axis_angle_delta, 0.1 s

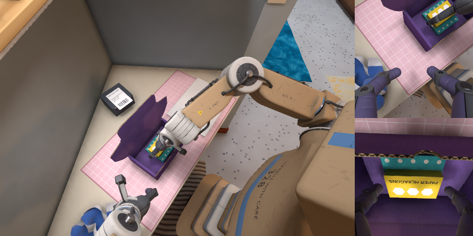R 473 -17 46, 34 0 -94, 0 100 0, 103, tips 0 -60 146, 0 59 147. L 387 182 171, 28 -28 -92, -57 -82 8, 42, tips 0 30 146, 0 -29 146. Base. Camera 256 164 730, 29 -42 -86, -82 -57 0

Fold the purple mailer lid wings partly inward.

right position: -0.2 -0.6 4.5; rotation: -0.04 0.98 -0.20 0.1; gripper: 8.5; thumb: 0.0 1.2 0.0; index: 0.0 -1.1 0.0
left position: 2.8 -1.9 1.3; gripper: 4.3; thumb: 0.0 0.0 0.0; index: 0.0 -0.1 0.0
base: 0.0 0.0 0.0
